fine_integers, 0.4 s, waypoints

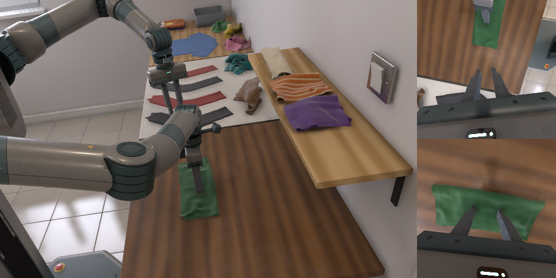R 608 48 776, 0 1 -100, 3 -100 -1, 58. L 565 269 932, 6 -16 -98, -94 -34 0, 28. Base. Camera 643 -810 1528, 2 83 -56, 99 -10 -11
60850,4784,77583,-31353,-513,49,5768,56505,26930,93187,24803,-17488,2205,2767,0,0,0

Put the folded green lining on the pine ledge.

60844,4769,77315,-31365,-513,80,5970,56507,26932,93182,24804,-17486,2203,2767,9,1,-1
